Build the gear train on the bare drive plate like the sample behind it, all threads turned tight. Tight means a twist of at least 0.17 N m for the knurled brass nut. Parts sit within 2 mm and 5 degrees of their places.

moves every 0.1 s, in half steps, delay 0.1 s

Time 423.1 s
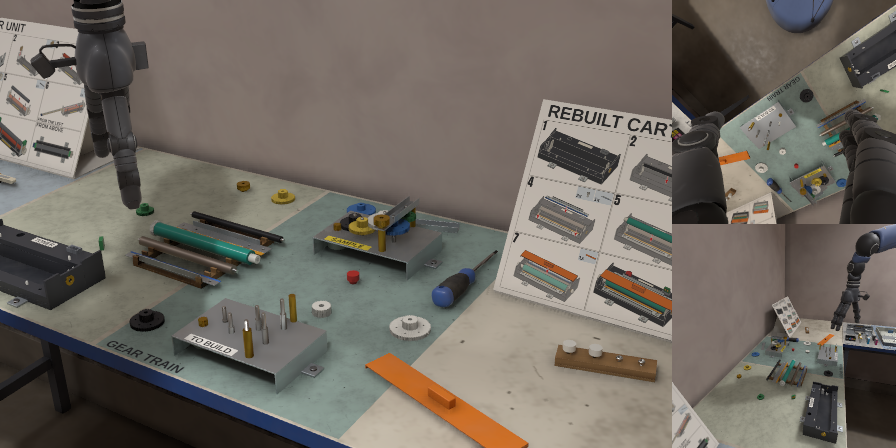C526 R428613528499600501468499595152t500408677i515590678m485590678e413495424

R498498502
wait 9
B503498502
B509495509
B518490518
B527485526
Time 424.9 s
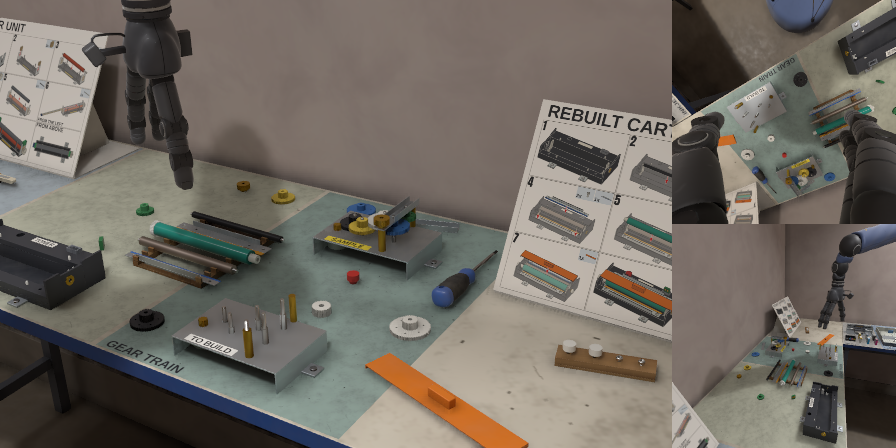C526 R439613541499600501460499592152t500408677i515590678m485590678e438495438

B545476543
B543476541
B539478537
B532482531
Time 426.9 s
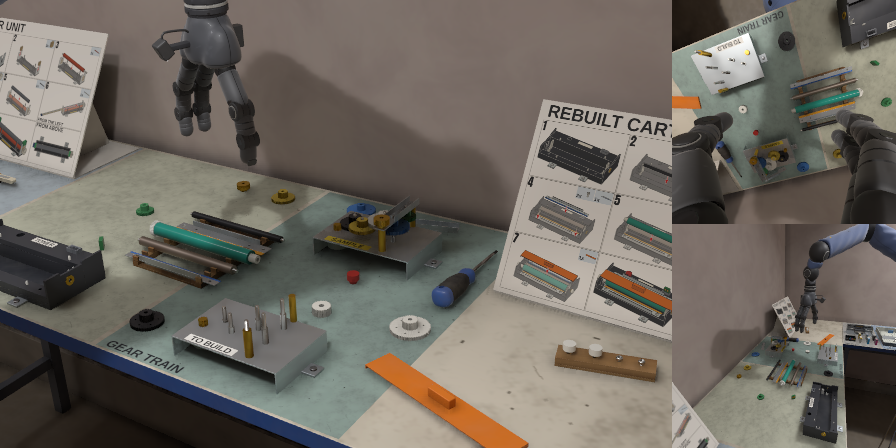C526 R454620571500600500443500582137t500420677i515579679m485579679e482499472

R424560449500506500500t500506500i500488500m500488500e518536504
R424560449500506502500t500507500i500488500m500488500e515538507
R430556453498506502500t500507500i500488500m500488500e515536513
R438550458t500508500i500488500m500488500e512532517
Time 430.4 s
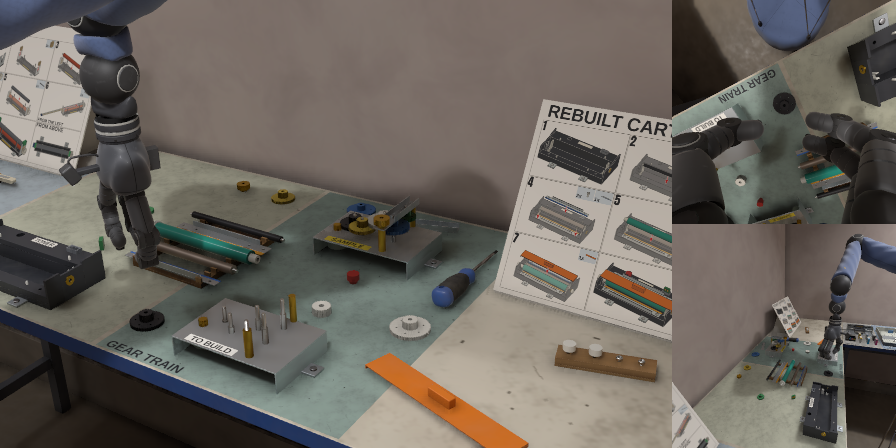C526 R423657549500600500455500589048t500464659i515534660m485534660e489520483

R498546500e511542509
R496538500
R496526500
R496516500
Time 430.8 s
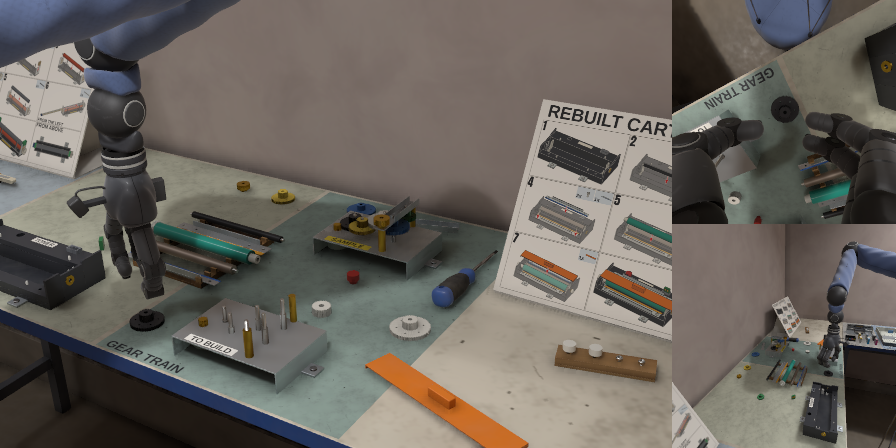C526 R424668549500600500455501589048t500464658i515534660m485534660e491529487

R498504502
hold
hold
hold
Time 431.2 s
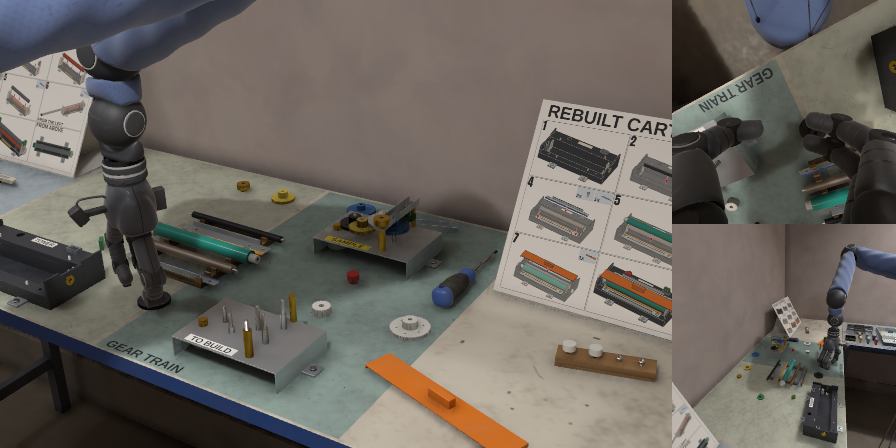C526 R423671549500600500455500589048t500464659i515534660m485534660e492531488

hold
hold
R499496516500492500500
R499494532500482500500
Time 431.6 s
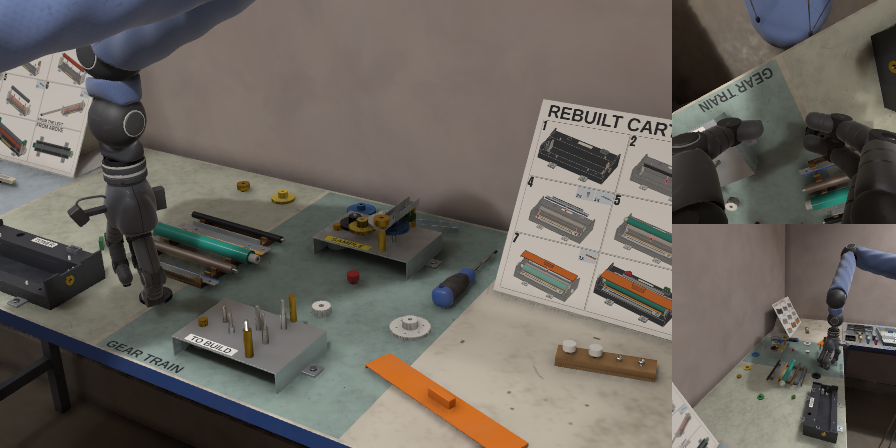C526 R423671549500600500455500589048t500464659i515534660m485534660e492531488

R498494546500480500500
R497496550500480500500e489496531
R498500546500480500500
R498500538500480500500
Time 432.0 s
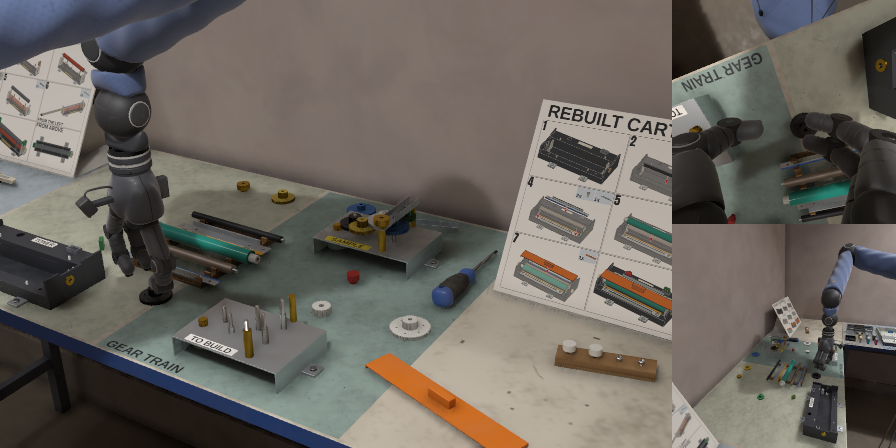C526 R424670558500600500443500582048t500464659i515534660m485534660e490530494

R500500526502480500500
R499500516502482498500
R497500508500490498500
R498498504500496500500
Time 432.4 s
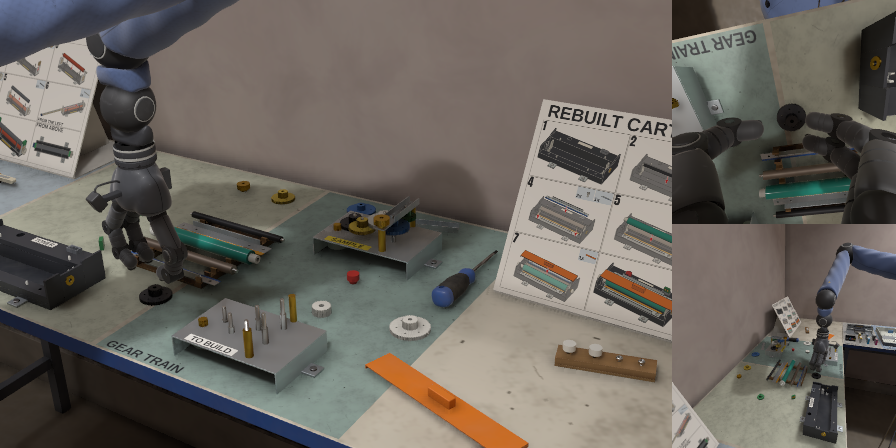C526 R424671564500600500431500573048t500464658i515534660m485534660e488530498

hold
hold
hold
R495508508
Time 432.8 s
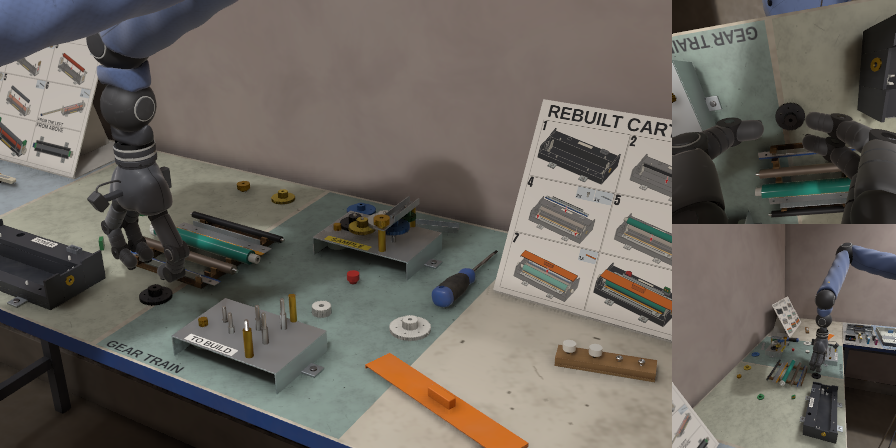C526 R424671565500600500430500571048t500464658i515534660m485534660e488530498

R495520514
R497528516
R497532516e498526520
R497532510e499524516
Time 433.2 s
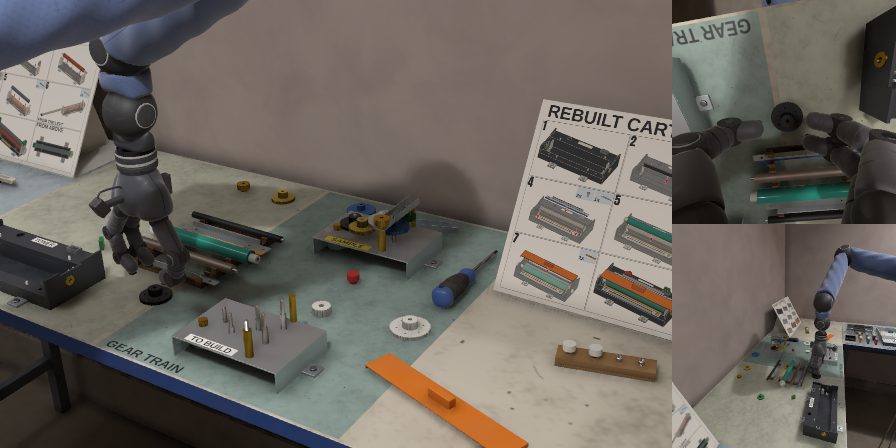C526 R424675567500600500430500571048t500464658i515534660m485534660e488533501

R496530504
R496522500
R498514500
R498506500
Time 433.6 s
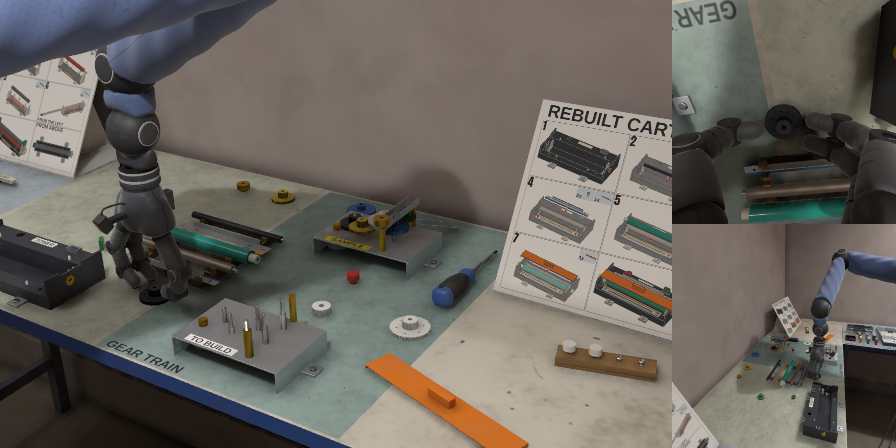C526 R423682568500600500430500572048t500464658i515534660m485534660e488538504

hold
hold
R498498500
R498500500
R498502500
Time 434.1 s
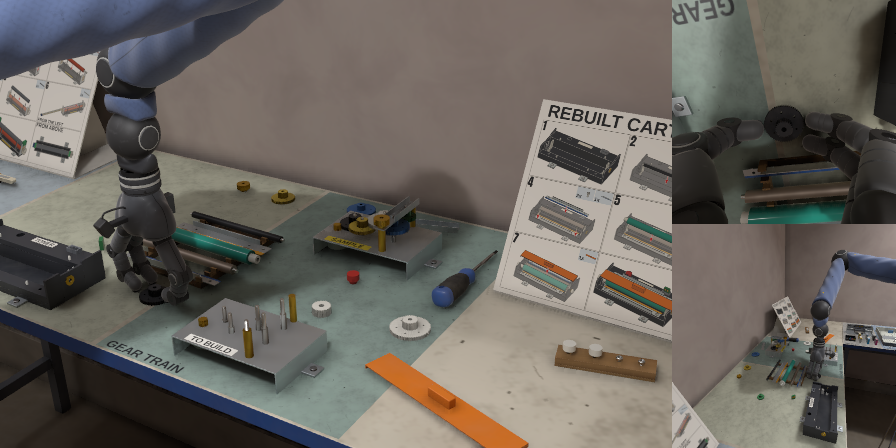C526 R424683568500600500430500572048t500464658i515534660m485534660e488539504

hold
R498500500
R496502500
hold
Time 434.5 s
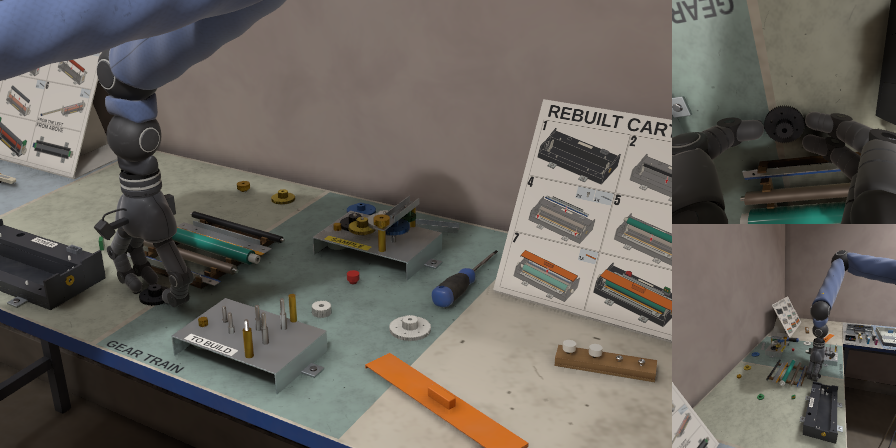C526 R424684568500600500430500572048t500464658i515534660m485534660e488540504

R498502502
hold
R498498500
hold
Ri500501500
hold
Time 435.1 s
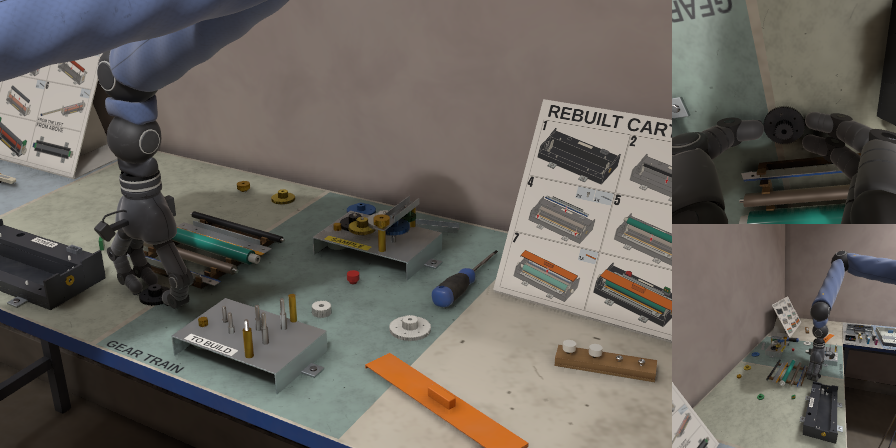C526 R424684568500600500430500571047t500464658i515534660m485534660e488540505

Rm500501500
hold
Rt500501500i500498500m500499500
Rt500504500i500495500m500495500
hold
Rt500504500i500495500m500495500
Rt500505500i500495500m500495500
Rt500501500i500501500m500495500
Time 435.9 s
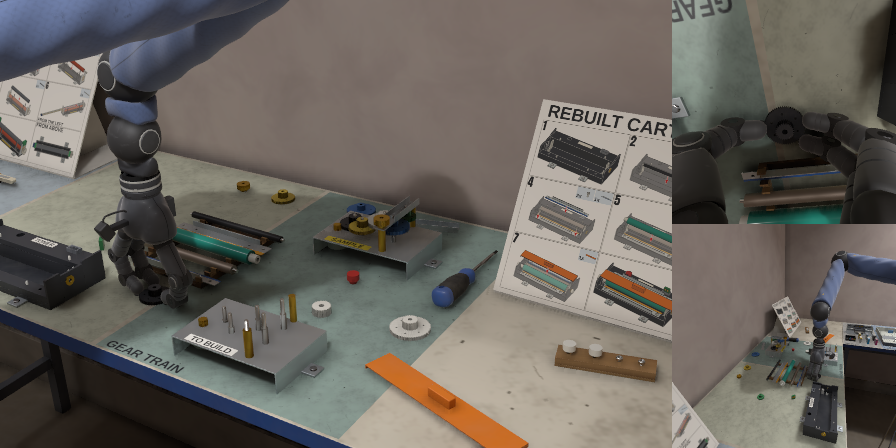C526 R424684568500600500430500572039t500468659i515530660m485529660e488540505

Ri500500499m500499500
Rt500502499i500497499m500498499
Rt500503499
hold
Rt500504499i500496499m500497499
hold
Rt500505498m500496498
Ri500495498
Rt500506498i500494498m500495498
hold
Rt500507498m500494498
Ri500493498
Rt500508497m500493497
Ri500492497
Rt500509497
R498488502
R498472500
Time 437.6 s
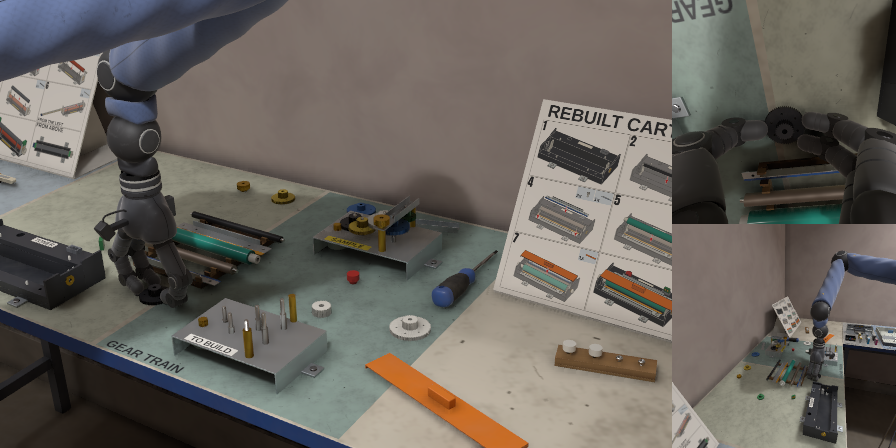C526 R424684568500600500430500572037t500469659i515530660m485528660e488540505

R496450500
R496432500
R498414502e494436473
R498404500e491428471
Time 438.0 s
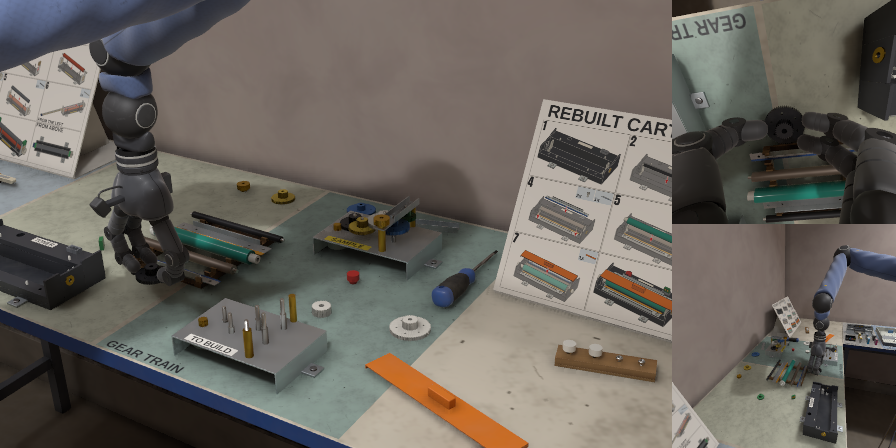C526 R423674568500600500430500571037t500469659i515530660m485528660e488533502

R509412489498512500500e496438455
R523428472498526500500
R536452455500542500500
R548472442500556500500
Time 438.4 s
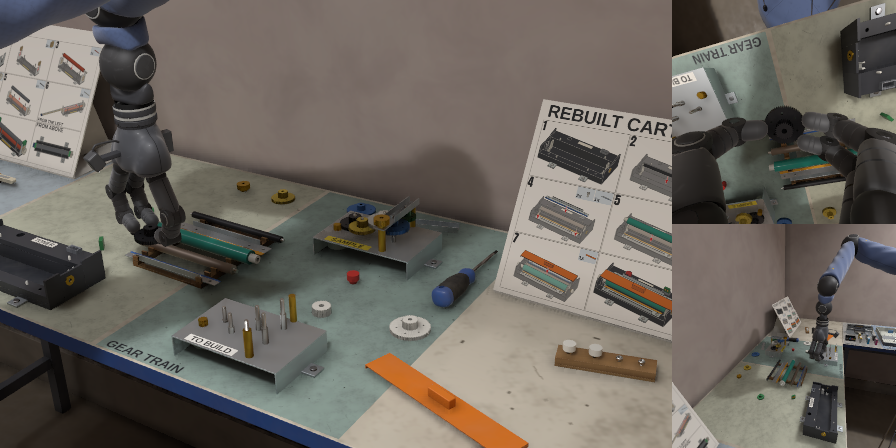C526 R427655564500600500440500580037t500469659i515530660m485528660e487520492

R552488439500560500500e523506404
R552494439500562500500e519508405
R552498439498562500500e519512403
R552500439498562500500e515516405
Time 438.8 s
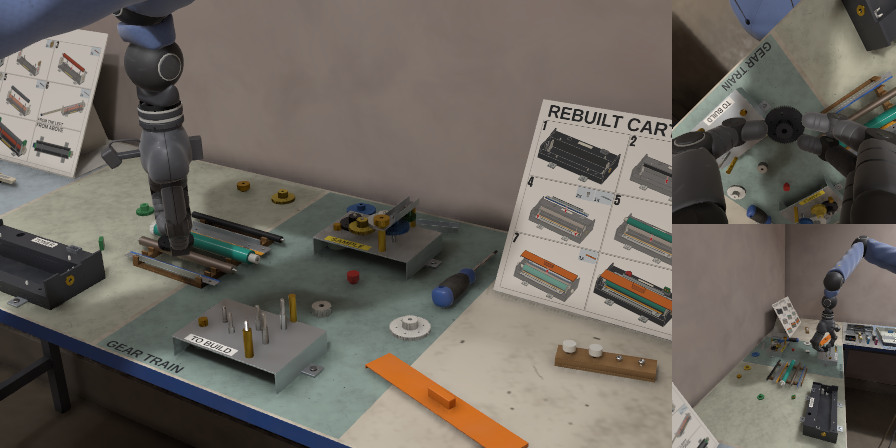C526 R439652550500600501483499599037t500469659i515530660m485528660e491519471

R550506442500562500500e510520411
R545514446500562500500
R534524457498554500500
R523536470498540498500
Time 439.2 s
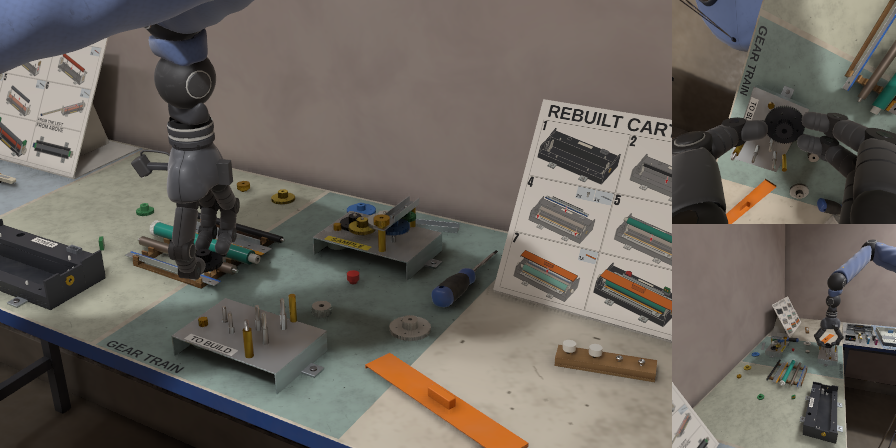C526 R450655537499600501529500596037t500469659i515530660m485528660e494523451

R511540485500524498500
R503540494e506528497
R498530500
R496518502
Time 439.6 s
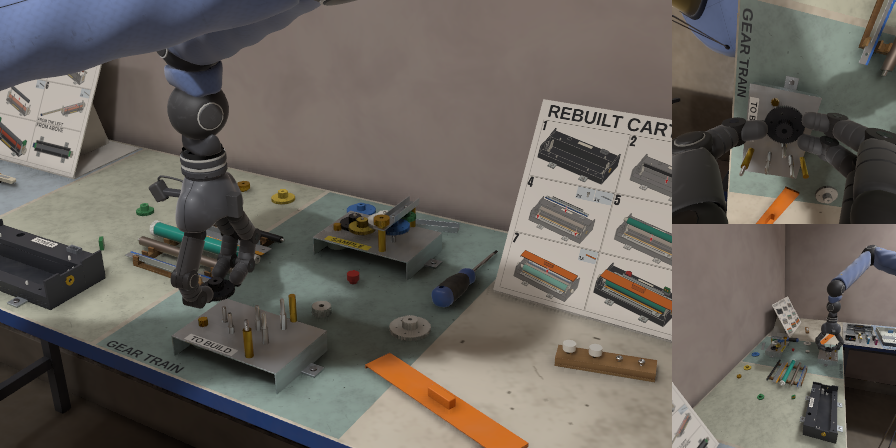C526 R453663534500600500544500590037t500469659i515530660m485528660e496530448

R496508500
hold
hold
hold
hold
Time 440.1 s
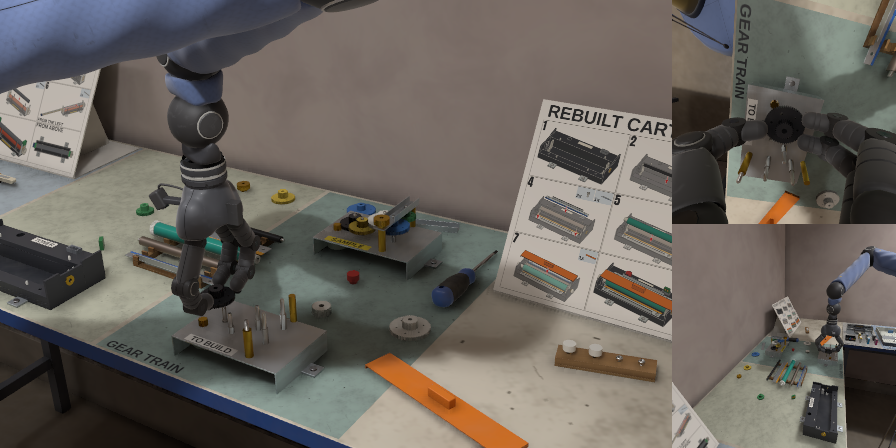C526 R453666534500600500543500590037t500469659i515530660m485528660e496532449

R506500501
R512504501
R508508501
R500510500
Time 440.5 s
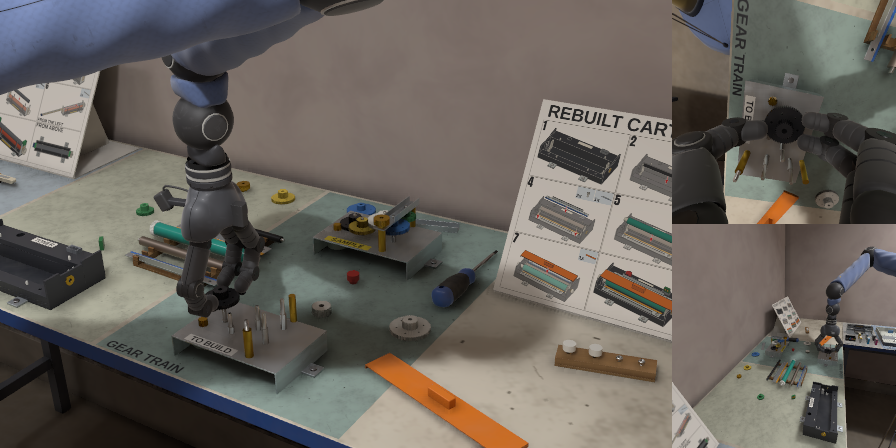C526 R455667534500600500543500590037t500469659i515530660m485528660e496533448

R496506502
hold
hold
hold
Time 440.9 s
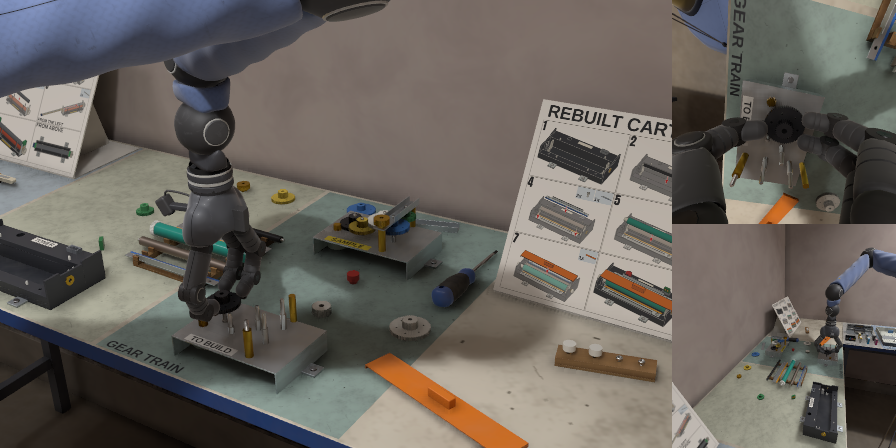C526 R455669534500600500543500590037t500469659i515530660m485528660e497534448

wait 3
R498500500
R498502500
R498504500
R498504500
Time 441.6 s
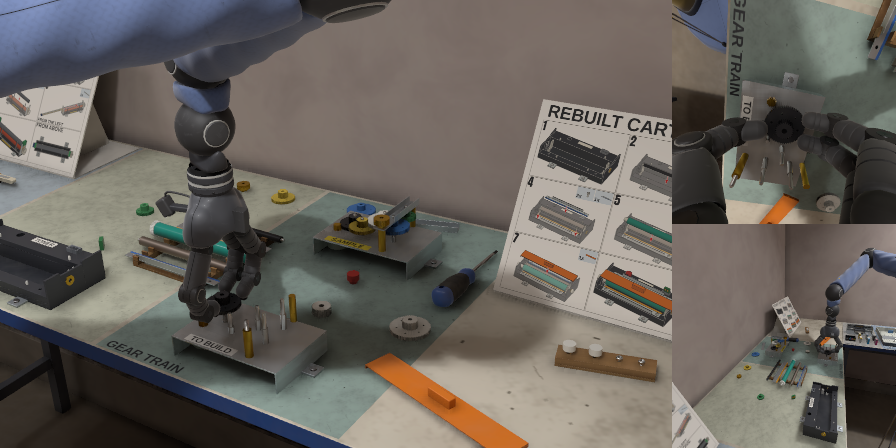C526 R455669534500600500543500590037t500469659i515530660m485528660e497534448

R498504500
hold
R496500500
R496500500
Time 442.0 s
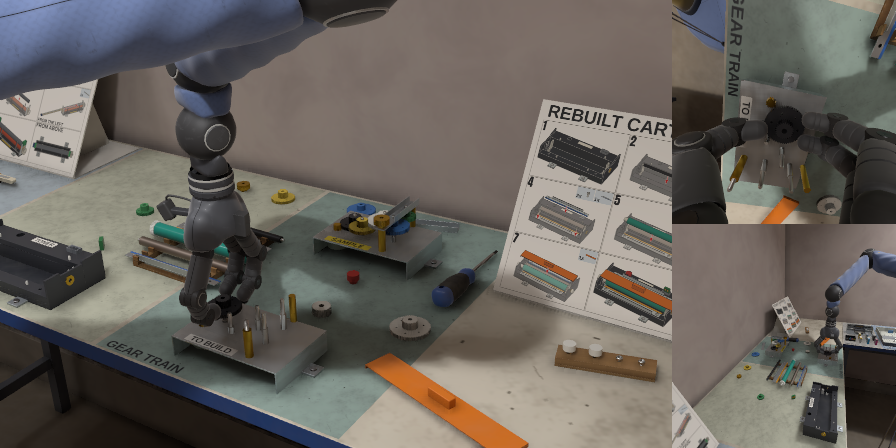C526 R455671534500600500543500590037t500469659i515530660m485528660e497535448

R496502500
R498500498
R498500498
R500500500
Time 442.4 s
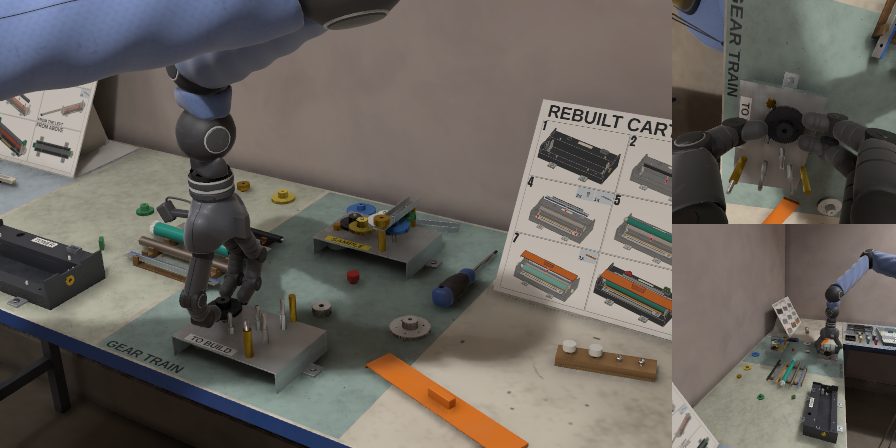C526 R455671534500600500543500590037t500469659i515530660m485528660e497536448

hold
R498500502
hold
R496498502
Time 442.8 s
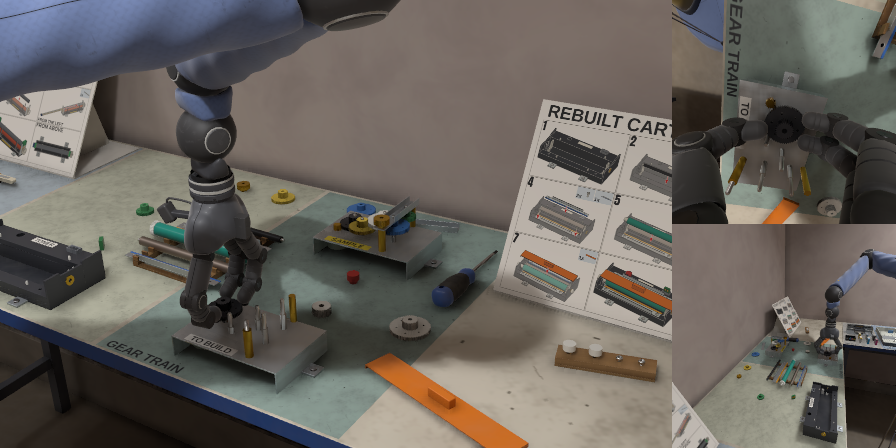C526 R455672534500600500543500590037t500469659i515530660m485528660e497536449

hold
R498498500
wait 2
R498498500
R498502500
R498506500
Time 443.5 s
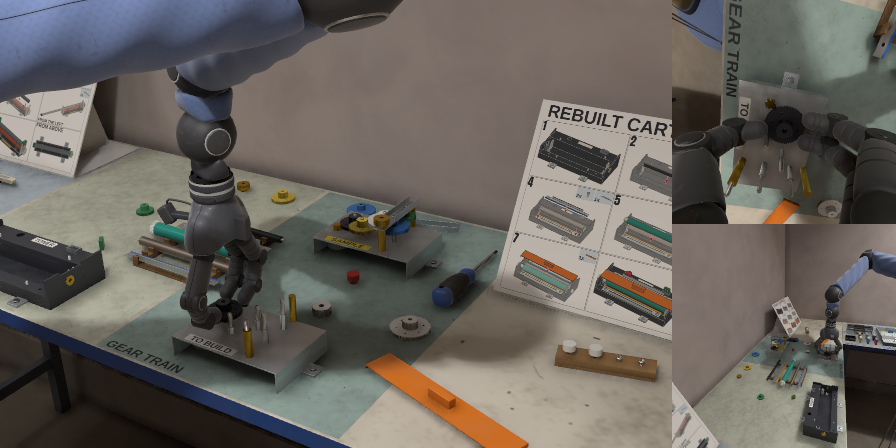C526 R455672534500600500543500590037t500469659i515530660m485528660e497536449

R498508500
R498508500
R498508500
R498506500
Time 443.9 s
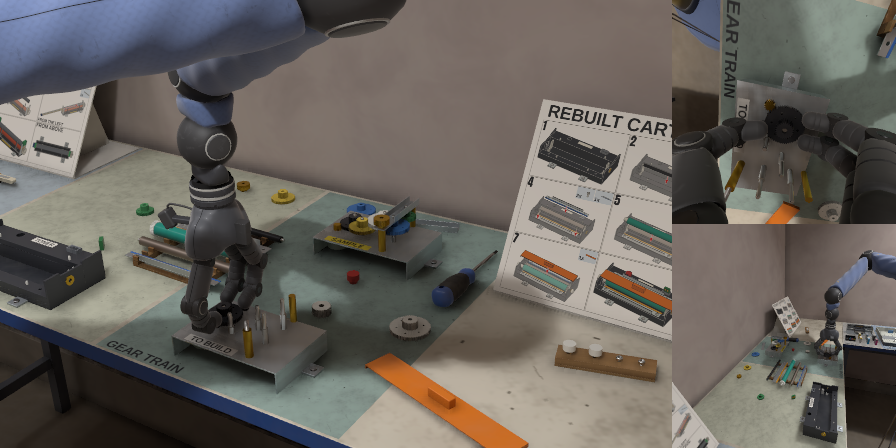C526 R455674534500600500543500590037t500469659i515530660m485528660e498538449

hold
hold
hold
Rt500504498i500496499m500496499
Rt500500501i500499500m500499500
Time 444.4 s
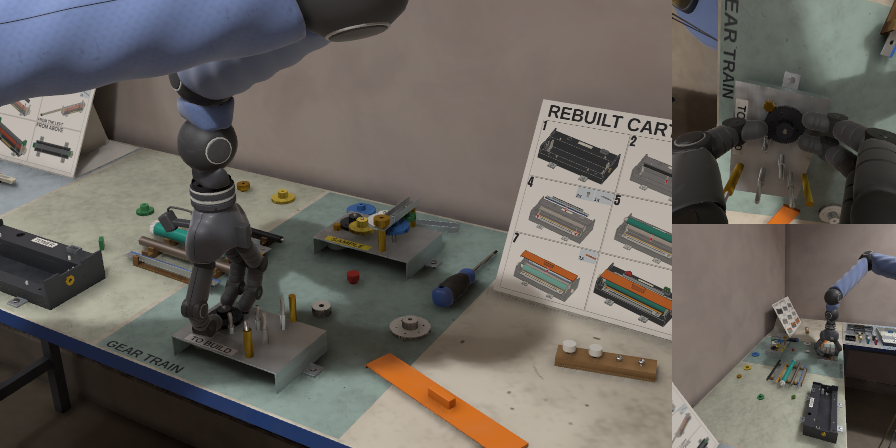C526 R455675534500600500543500590037t500469659i515530660m485528660e498538449

Rt500498500i500502500m500502500
R498498500500502500500t500497500i500503500m500503500
Rt500496500i500504500m500504500
R496494502i500502500m500504500
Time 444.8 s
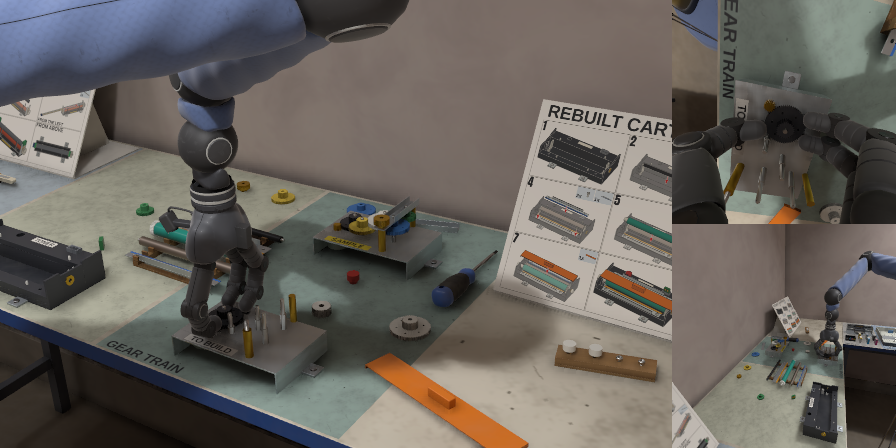C526 R455675534500600500544500590042t500467659i515532661m485530660e498539449

R496476502
R496456502
R496432500
R497418506498498500500e487446485
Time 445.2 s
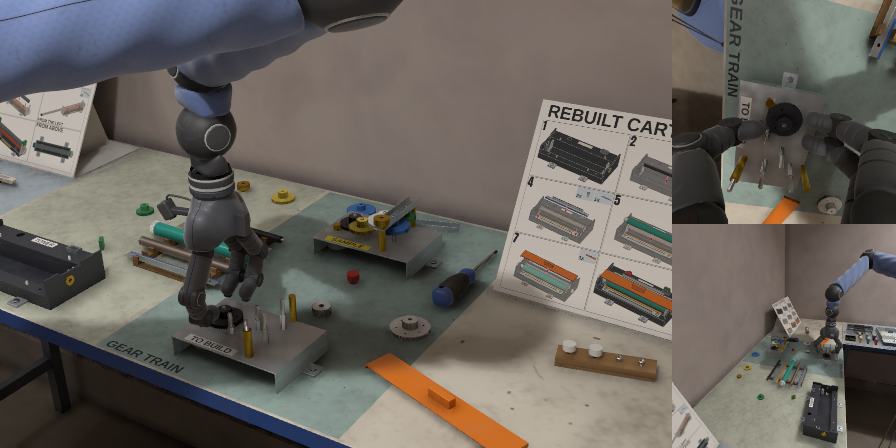C526 R455669534500600500544500590046t500465659i515534661m485533661e497536448

R501422534498484500500e486444517
R506434567498466500500e488454547
R510462591498452500500e491472573
R511484601498446500500e494484586
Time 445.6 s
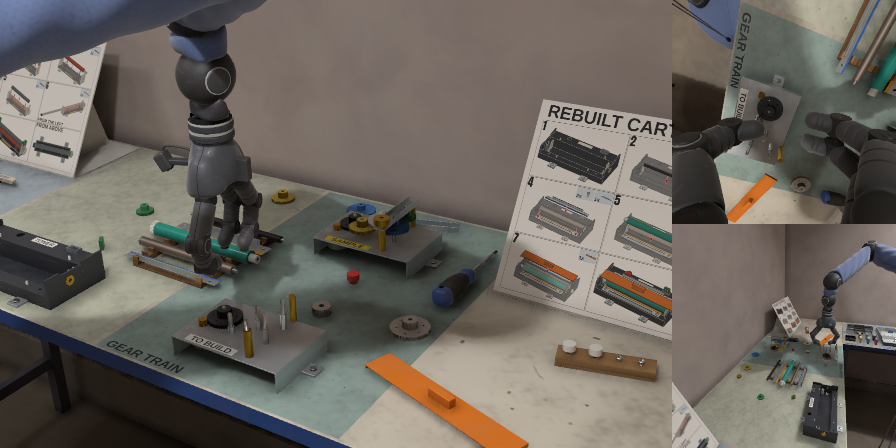C526 R456653544500600500527500596046t500465659i515534661m485533660e494524452

R510494603500444500500e491492592
R510496603502444498500e488494589
R508498603502442498500e486496587
R508498603500442500500e482496589
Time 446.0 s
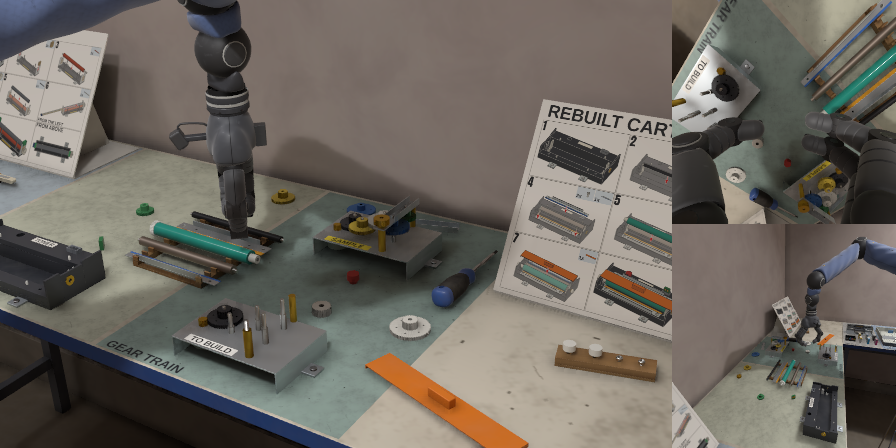C526 R459653564500600499490501600046t500465659i515534661m485533660e492521473

R510498603500444500500e478496588
R510498603502444498500e476496584
R510498605502442498500e472496588
R510498603502442498500e468498587
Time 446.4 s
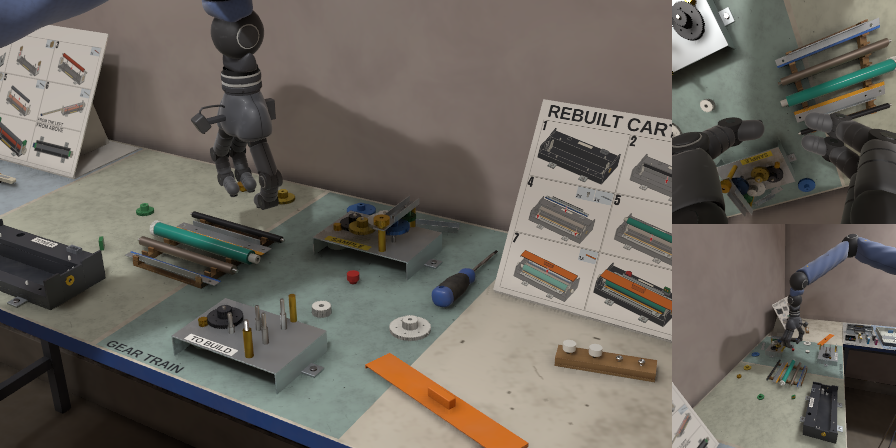C526 R462653590500600499444500583046t500465659i515534661m485533660e486519493

R510498605502442498500e462498589
R510496603502442498500
R510496605500442498500
R510498605500444500500
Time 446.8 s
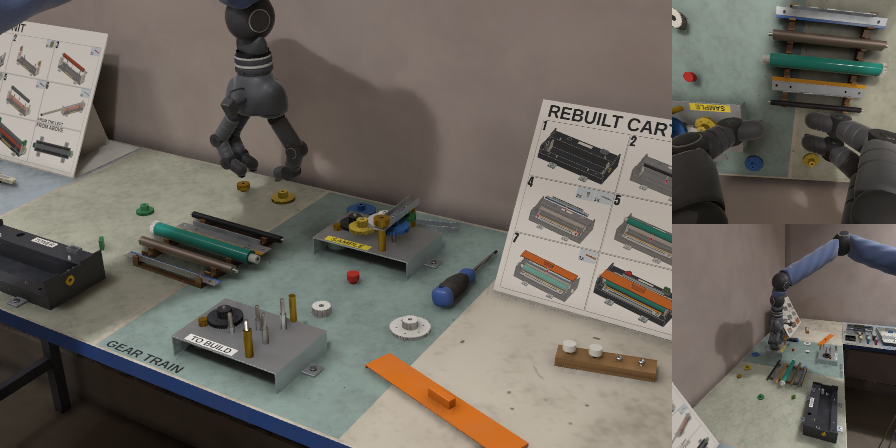C526 R464653610500600499417500555046t500465659i515534661m485533660e478518513

R510498605502442500500e445504589
R510498603502444498500e439504589
R510498603502458498500e437518593
R509506601502474498500e441538591
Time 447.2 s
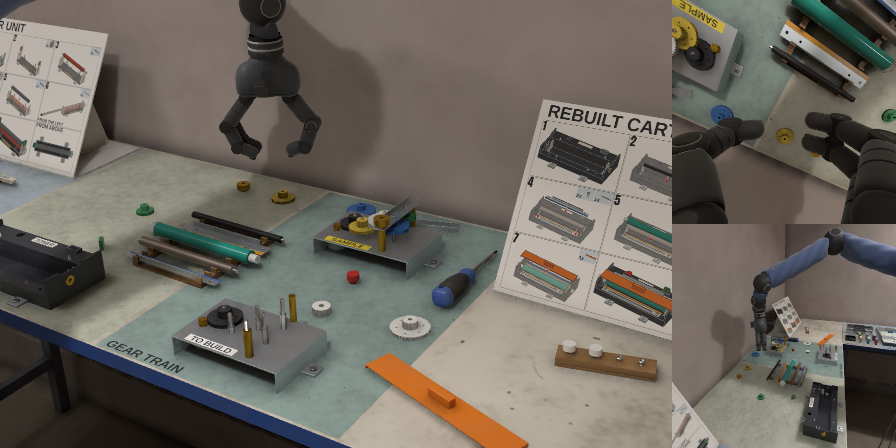C526 R467653633499600499401499515046t500465659i515534661m485533660e465518534

R508524591502488496500e459568576
R507544573e470586565
R504560541e482576545
R501562512e500568522
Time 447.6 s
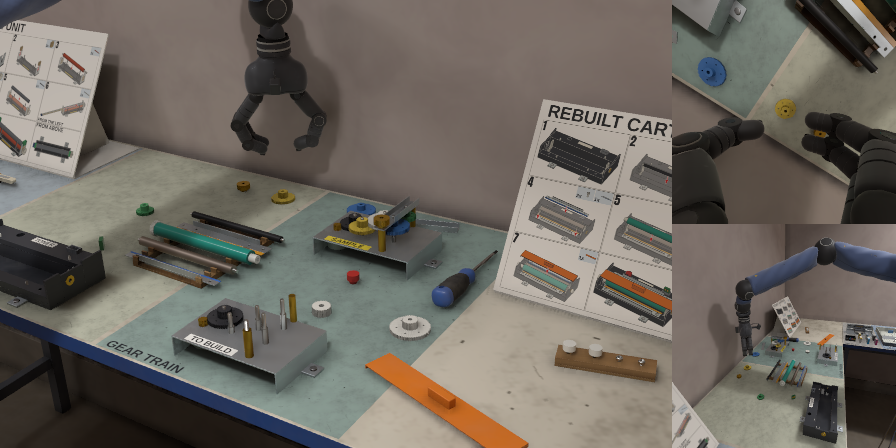C526 R470660654500600499400500503046t500465659i515534661m485533660e455530551

R498554498e514564505
R498542496e512552501
R498526498
R498512500500500500500
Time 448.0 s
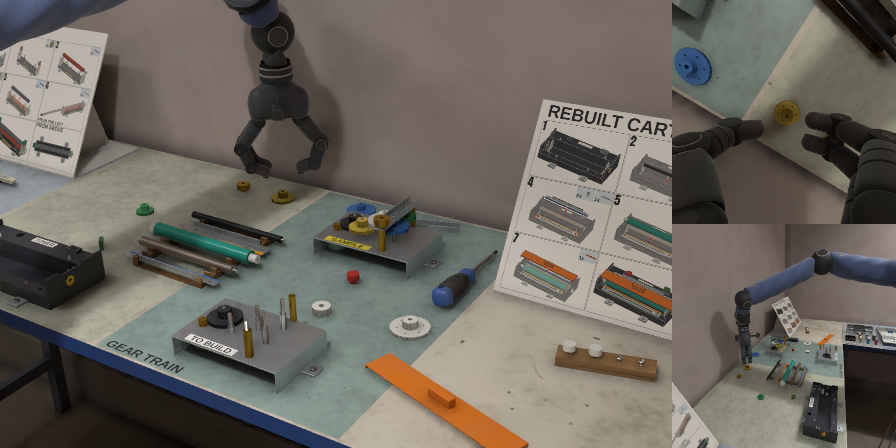C526 R470671654500600500400500503046t500465659i515534661m485533660e456541553

R498504502
R496500500
hold
hold
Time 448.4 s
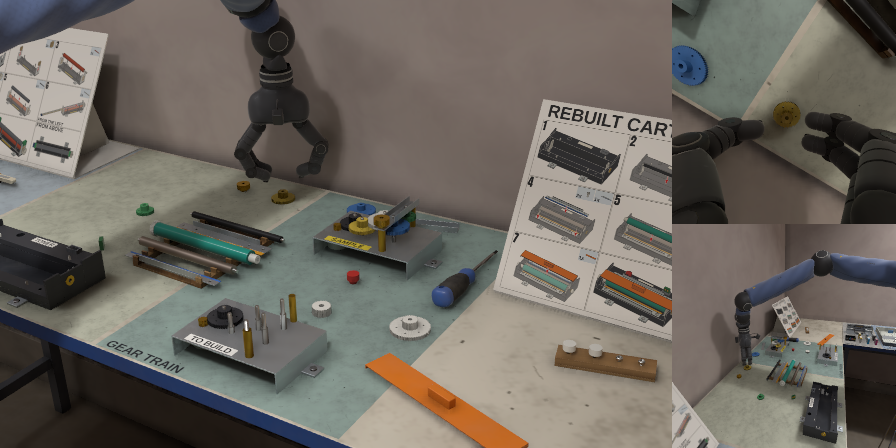C526 R470673654500600500400500503046t500465659i515534661m485533660e456543553

hold
R494516501i500499499m500499499
R492536501t500502500i500497499m500497499
R492546501t500499500i500499500m500499500
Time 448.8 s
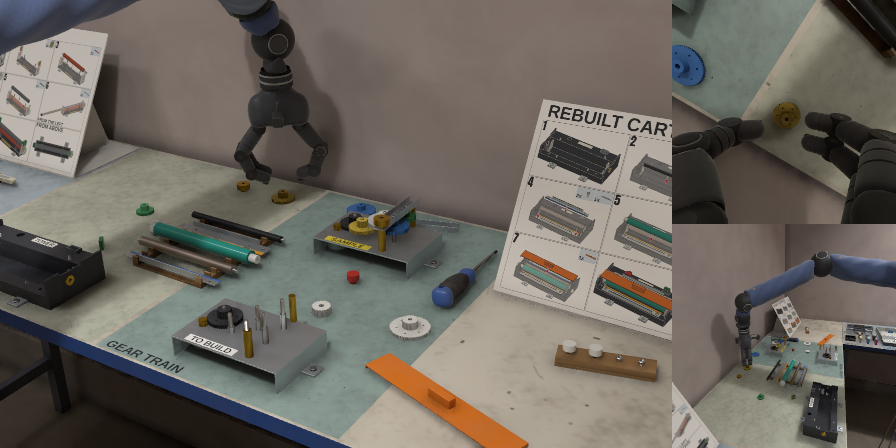C526 R469675655500600500400500503046t500465659i515533660m485533660e456544553

R496540502t500502499i500497499m500497499
R496530500t500501499i500500501m500501500
R496516498i500501500
R498504498i500501500
